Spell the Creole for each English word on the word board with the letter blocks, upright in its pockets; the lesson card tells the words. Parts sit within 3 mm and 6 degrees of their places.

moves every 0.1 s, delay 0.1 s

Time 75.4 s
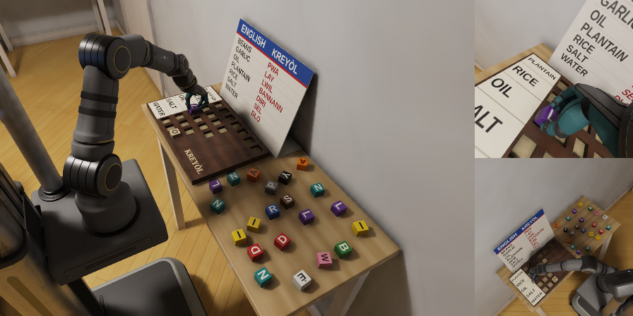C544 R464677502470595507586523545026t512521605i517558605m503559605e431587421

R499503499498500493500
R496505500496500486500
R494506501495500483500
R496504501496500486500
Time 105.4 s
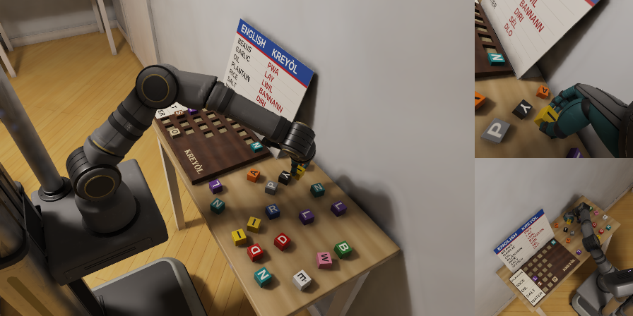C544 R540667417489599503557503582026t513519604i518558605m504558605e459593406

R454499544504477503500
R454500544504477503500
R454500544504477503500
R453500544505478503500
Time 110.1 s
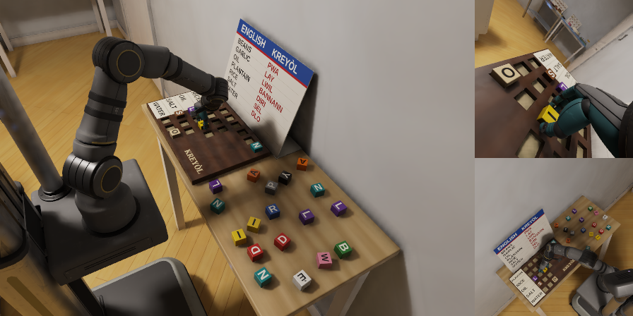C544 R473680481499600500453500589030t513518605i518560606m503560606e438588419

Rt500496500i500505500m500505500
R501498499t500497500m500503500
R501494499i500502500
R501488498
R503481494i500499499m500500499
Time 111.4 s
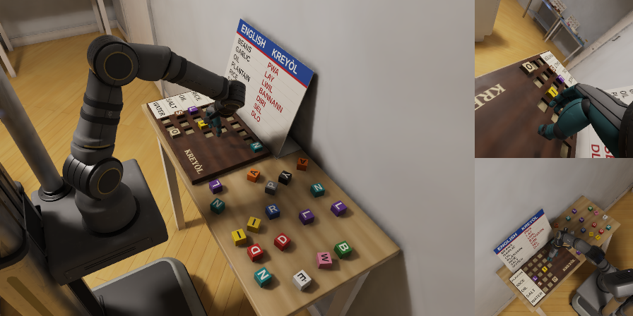C544 R488670455500600500455500589036t512515605i518563605m503564605e441583408

R534500444
R534500445500501500500
R534500445
R533500444499501500500
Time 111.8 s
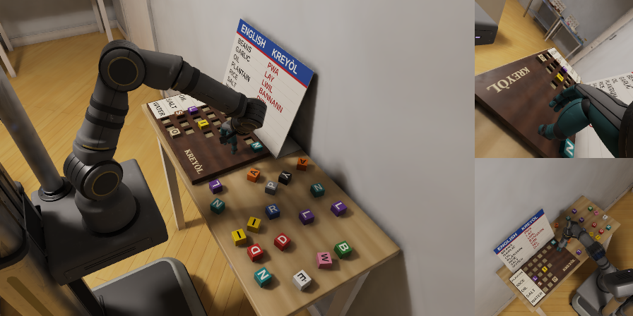C544 R500670435500600501456499590036t512515605i518563605m503564605e448586405

R533500444499501500500
R534500444
R534500445500501500500
R534502445
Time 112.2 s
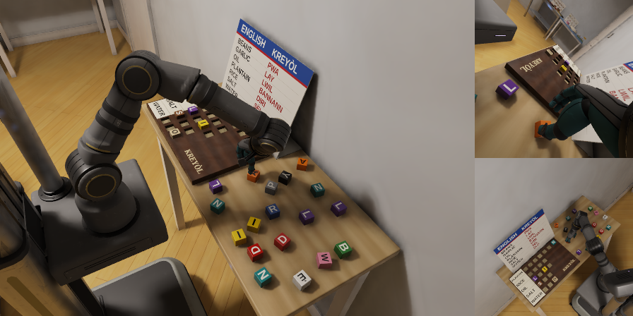C544 R512670414499600500457500590036t512515605i518563605m503564605e458591402

R532505446500502499500
R529511451
R524516460
R516519473
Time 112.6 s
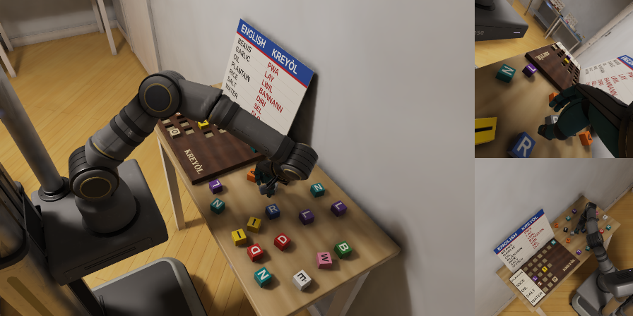C544 R522671397500600500459500591036t512515605i518563605m503564605e466598398

R509518485
R504512494
R501506499
R500502500500501500500
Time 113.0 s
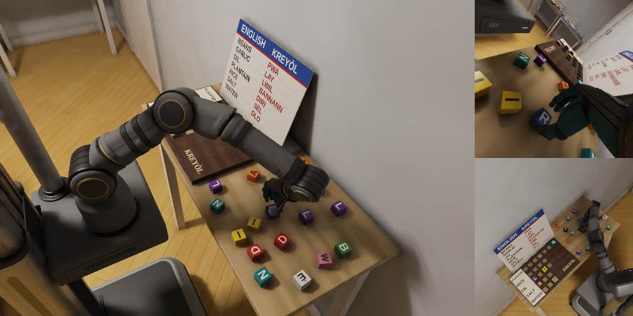C544 R526678390500600500459500591036t512515605i518563605m503564605e472604394

hold
hold
hold
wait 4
R499508501t500506500i500496500m500496500
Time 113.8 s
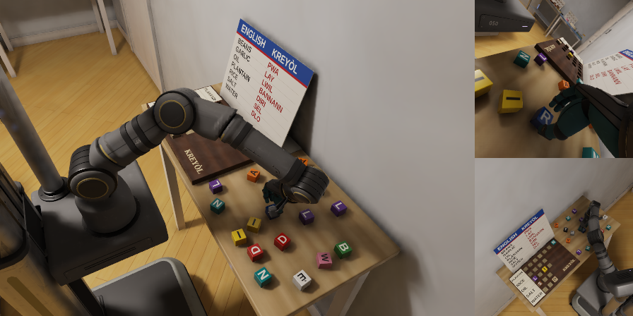C544 R526678390500600500460500591036t512515605i518563605m503564605e472604394

R499514502
R499514502i500496500m500496500
Rt500505500i500496500m500496500
Rt500500499i500501500m500496500
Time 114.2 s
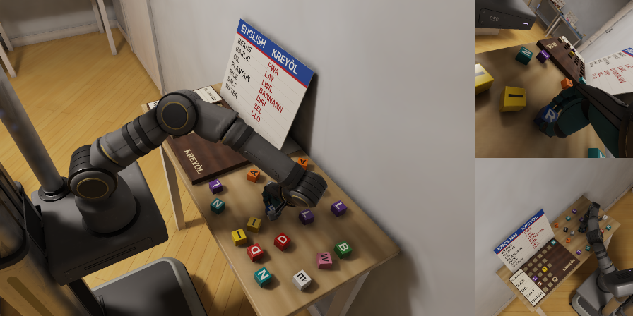C544 R526683390500600500460500591028t513519605i518559605m503560605e473605395

Rt500503499i500499500m500501500
R500498500t501508498i500497499m500500499
R500495500t501512498i500494499m500498499
R500487500i500493499m500496499
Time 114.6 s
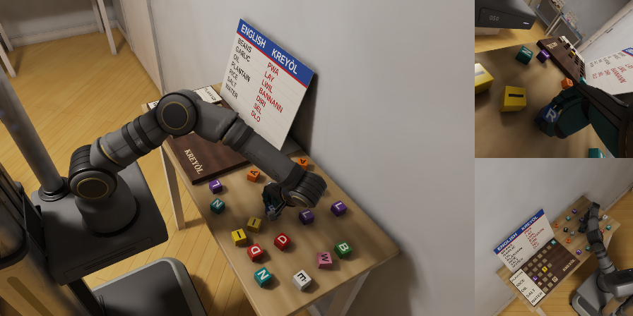C544 R526682390500600500460500591026t513521604i518560605m503560605e473605395

R500480500
R500476500
R500477500
R500484500i499493498
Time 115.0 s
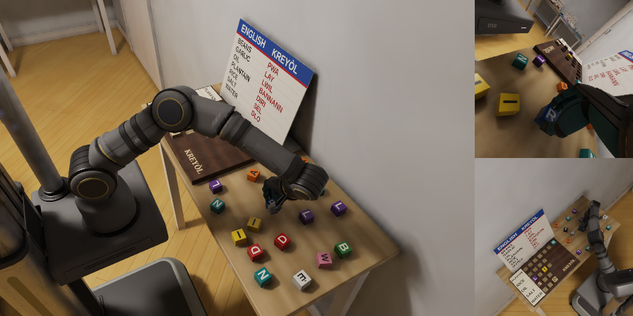C544 R526674390500600500460500591026t513521604i518559605m503560605e471602394

hold
hold
hold
R498494505499504500500
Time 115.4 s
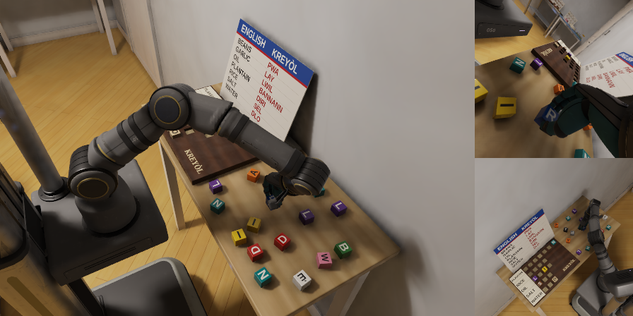C544 R526673390500600500460500591026t513521605i518559605m503559605e470601394

R496489512497509500500
R490486526495514501500
R485488537493518501500
R481491545493520502500
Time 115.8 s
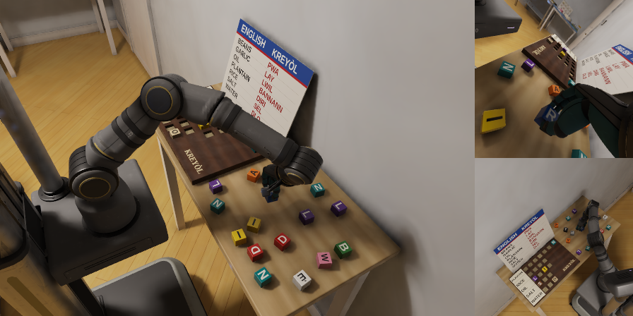C544 R523669398499600495474505596026t513521605i517559605m503559605e463595399

R480494547493521503500
R480497548493521504500
R481499548494521505500
R481499548495521505500
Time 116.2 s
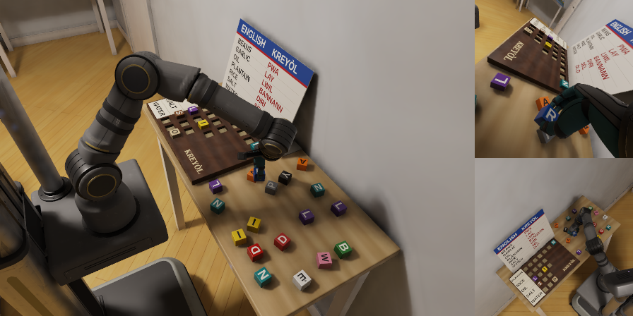C544 R515667415492599487500513599026t513521605i517559605m503559605e451587405

R481499548495521505500
R481499547496521505500
R481500547497521505500
R481500547498522505500
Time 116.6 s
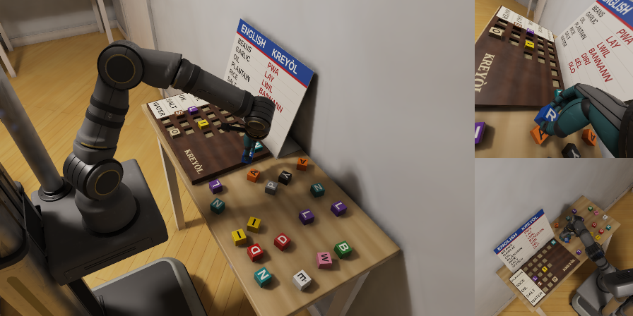C544 R508667433482597485525519595026t513521605i517559605m503559605e442584408

R480500547499522505500
R481500547500521505500
R481500546501521504500
R481500546502521503500
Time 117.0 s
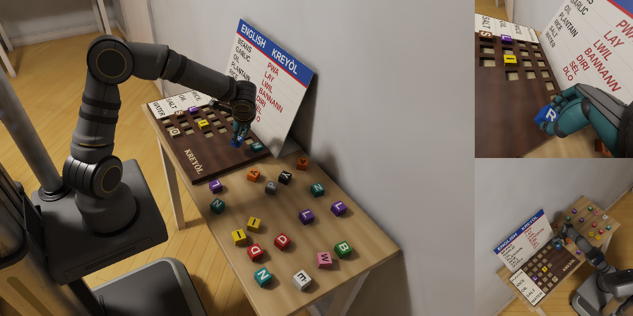C544 R501667450472596490548523585026t513521605i517559605m503559605e436583411

R480499546502522502500
R480499546502522502500
R480500546502522501500t499510498i500494499
R480502546502521500500e477505517
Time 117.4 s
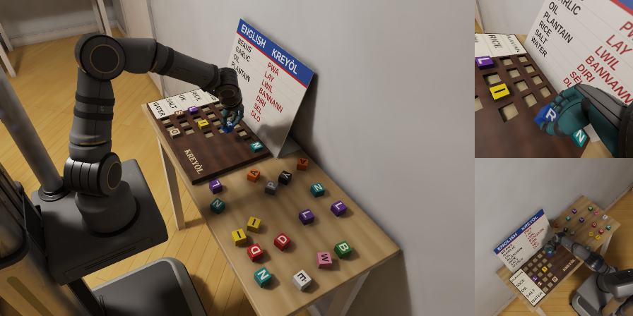C544 R494667468469595500569523569026t512521605i518559605m503559605e430583415

R479503546502521499500e471511526
R481507543502519499500e467518533
R483511538501516499500e466524535
R489515525501510499500e475523529
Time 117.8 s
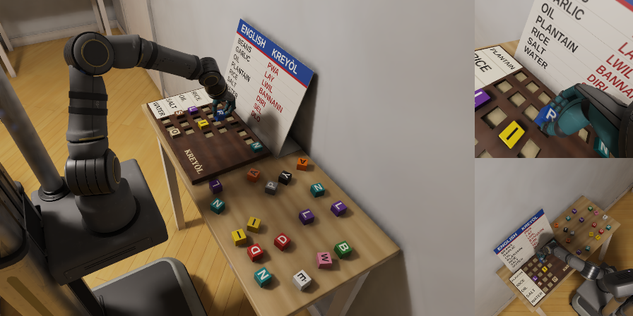C544 R487670484471595509584521550026t511521605i518559605m503560605e419589426

R495515512t502510498e487516518
R500511502
R501507499
hold
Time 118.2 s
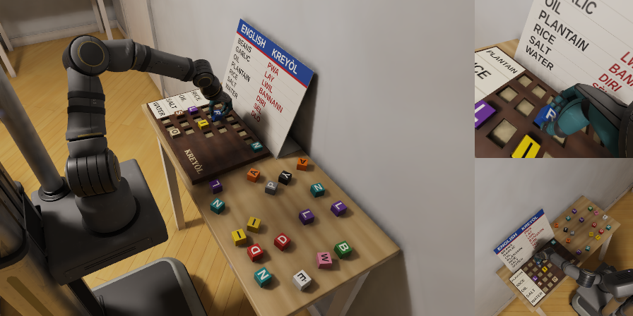C544 R485674487472595511586520547026t512521605i518559605m503560605e416593431

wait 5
R501499499
hold
hold
R502503499499500499500
R502507498
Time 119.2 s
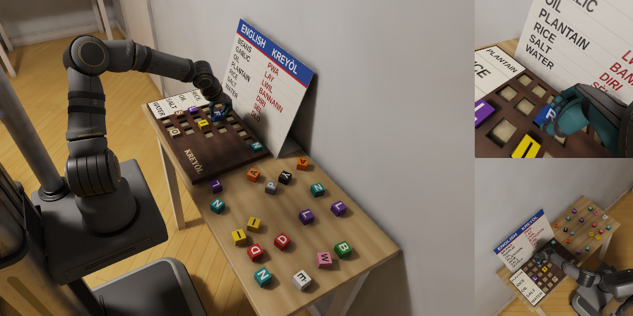C544 R485674487472595511586520547026t512521605i518559605m503560605e416593431

R503507498
R503505498
R504502499
R504501499
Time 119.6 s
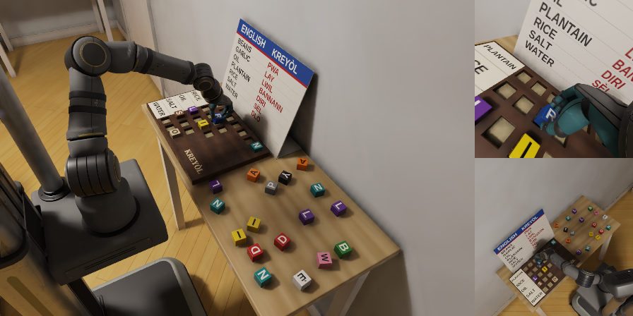C544 R486677487473596510586520547026t512521605i518559605m503560605e417594432

R502502499499500497500
R499503500498500493500e486506505
R496505501496500487500e471513509
R495506501495500483500e461521512
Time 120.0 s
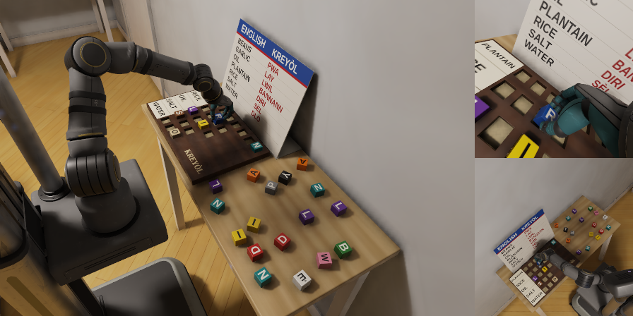C544 R486677487476597509587517547026t513520605i518558605m503559605e415595432

R496504501496500486500
hold
hold
hold
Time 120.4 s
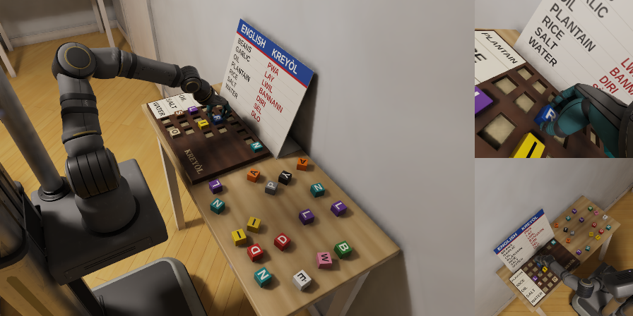C544 R485679487492600504588505546026t513520605i518558605m503559605e404601435

R499502500498500495500t500508498i500496499m500498499e488510504
R498503500497500491500t500503500i500499500m500499500e478518506
R498503500t500499500i500501500m500501500e479519506
R499501500499500496500t500499500i500501500m500501500e487513504
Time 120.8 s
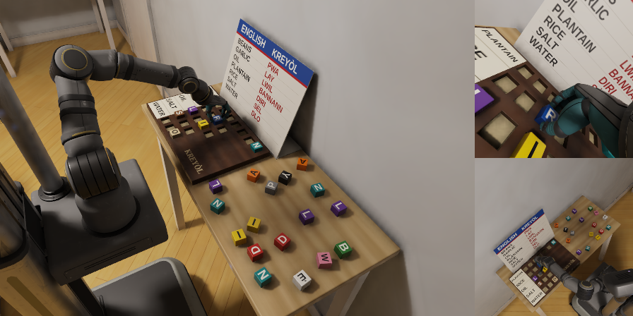C544 R485680487499600501589501546027t513520605i518559605m503559605e399605437

Rt500498500i500502500m500502500e493509503
Rt500498500i500502500m500503500
Rt500496500i500504500m500504500
R501499500i500502500m500502500
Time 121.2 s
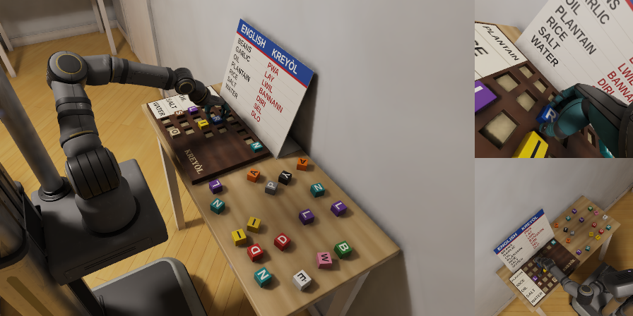C544 R485680487500600501589499546032t513517605i518561605m503562605e397607438

R501494499
R502488498
R505481495i500501500
R511478489
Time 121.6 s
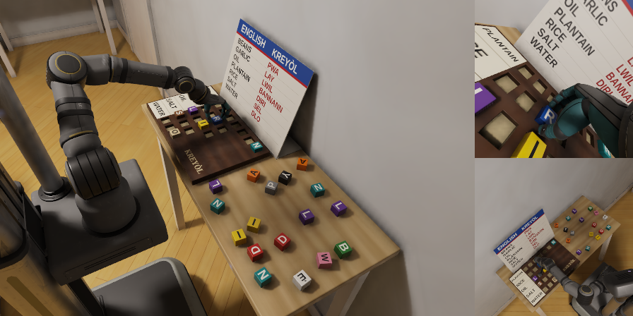C544 R485677487500600501589499546036t512515605i518563605m503564605e397606437

R521479478
R531485467
R539491459
R544495455
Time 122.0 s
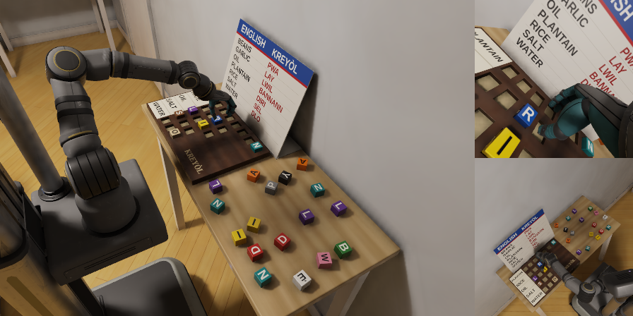C544 R493671479500600501589499546037t512515605i518564605m503564605e403600434

R545497453
R545499452
R545500452500499500500
R545500452e544488487
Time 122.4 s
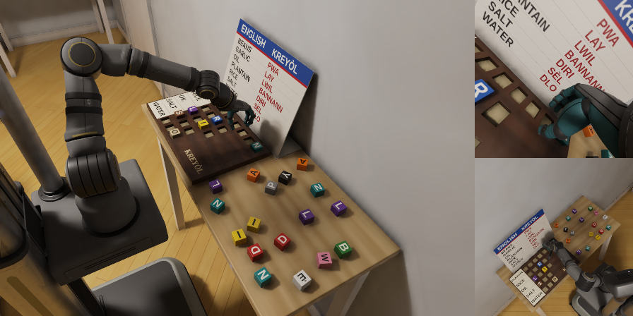C544 R509670462500600501589499546037t512514605i518564605m503564605e418594431

R545499452e544491487
R545499452e542497489
R545499453e541503492
R545500453
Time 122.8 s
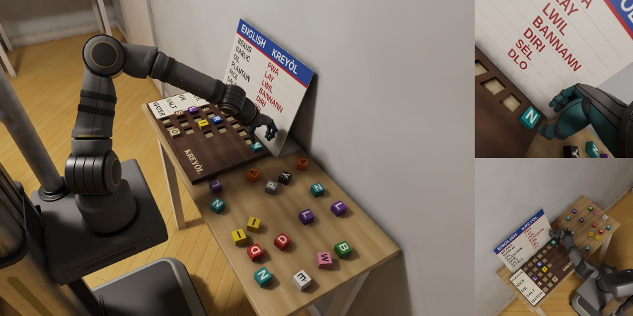C544 R523670446500600501588500547037t512514605i518564605m503564605e430591427

R545500452499500500500
R545500452
R544500452
R544500453
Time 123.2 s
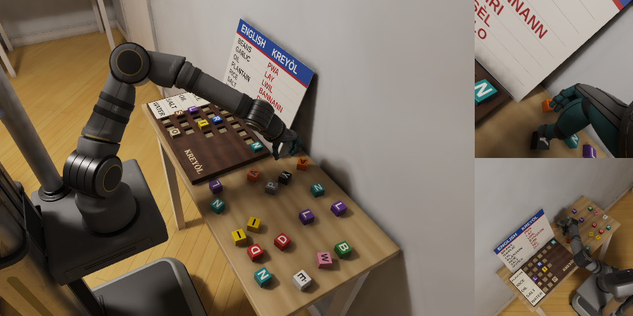C544 R541670427500600500588500547037t512514605i518564605m503564605e449597423

R544500453
R544500453500499499500
R544502452
R544505454
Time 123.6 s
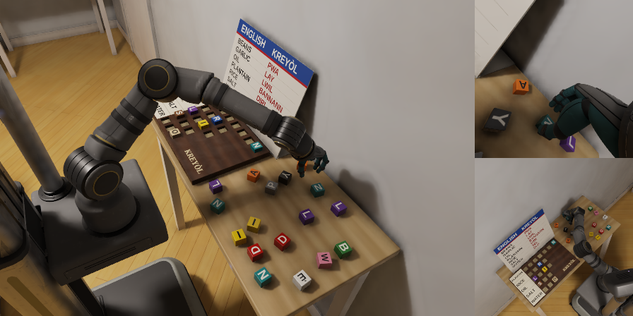C544 R555670411499600500588500548037t512514605i518564605m503564605e461603418

R539511459
R532516466
R521518478
R512517488
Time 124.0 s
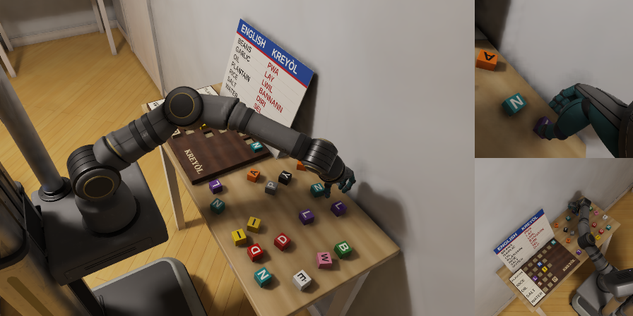C544 R570674395500600500588500548037t512514605i518564605m503564605e477616404

R505512496
hold
R500502499500500500500
R500500500
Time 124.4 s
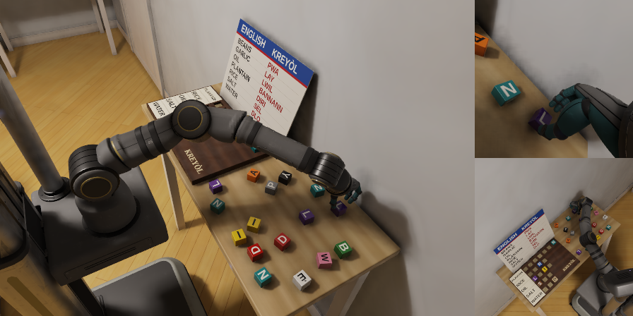C544 R572678393500600500588500548037t512514605i518564605m503564605e478618403

hold
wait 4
R499499500
hold
hold
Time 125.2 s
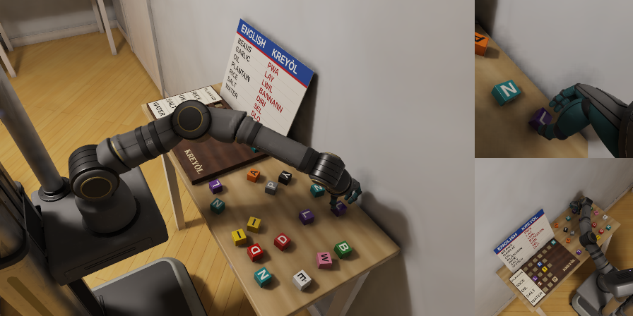C544 R572678393500600500588500548037t512514605i518564605m503564605e478618403

R500500500
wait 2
R499508500t500506500i500495500m500495500
R499515500
R499515500t500506500i500495500m500495500
